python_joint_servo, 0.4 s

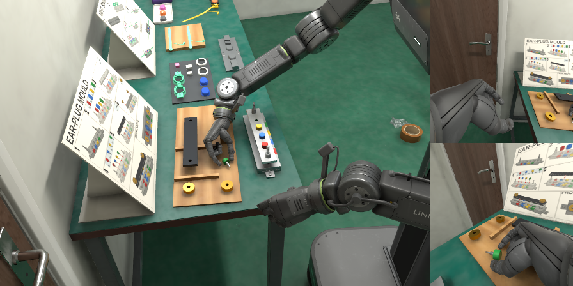R joints 30 18 -43 49 102 -47 -31, 517 -50 19, -33 66 -67, 90 44 0, 14, tips 12 21 104, 13 58 105, 5 36 62, -8 34 55, -18 33 49. L joints -23 41 -6 125 23 -39 72, 421 222 152, 29 -62 -73, -91 -42 0, 18, tips 12 -18 104, 13 -61 106, 5 -36 62, -9 -33 55, -18 -33 50. Torso joints 852. Base. Camera 494 777 812, 4 -75 -66, -100 1 -7
right.servo_j([0.530, 0.306, -0.746, 0.859, 1.776, -0.819, -0.534])
right.gripper.move(0.014)
right.move_thumb(0.012, 0.021, 0.104)
right.move_index(0.013, 0.058, 0.105)
right.move_middle(0.005, 0.036, 0.062)
right.move_ring(-0.008, 0.034, 0.055)
right.move_little(-0.018, 0.033, 0.049)
left.servo_j([-0.395, 0.723, -0.097, 2.186, 0.401, -0.680, 1.249])
left.gripper.move(0.018)
left.move_thumb(0.012, -0.018, 0.104)
left.move_index(0.013, -0.061, 0.106)
left.move_middle(0.005, -0.036, 0.062)
left.move_ring(-0.009, -0.033, 0.055)
left.move_little(-0.018, -0.033, 0.050)
torso.move(0.852)
base.move(0.000, 0.000, 0.000)

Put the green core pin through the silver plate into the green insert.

right.servo_j([0.530, 0.306, -0.747, 0.860, 1.774, -0.818, -0.531])
right.gripper.move(0.006)
right.move_thumb(0.012, 0.026, 0.104)
right.move_index(0.013, 0.050, 0.106)
right.move_little(-0.018, 0.033, 0.050)
left.move_thumb(0.012, -0.017, 0.104)
left.move_index(0.013, -0.061, 0.105)
left.move_middle(0.005, -0.036, 0.063)
left.move_ring(-0.009, -0.034, 0.055)
left.move_little(-0.018, -0.033, 0.049)
